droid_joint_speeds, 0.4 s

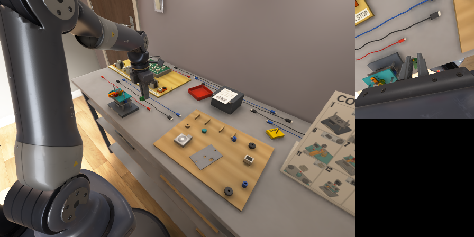R joints -21 33 79 0 68 35, 502 171 121, 0 0 -100, -24 -97 0, 14. Torso joints 438. Base. Camera 99 -297 522, 60 44 -67, 59 -81 0

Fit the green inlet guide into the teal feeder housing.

[-0.40, 0.21, -0.54, 0.00, 0.34, 0.23, 0.94, 0.000, 0.000, 0.000, 0.000]
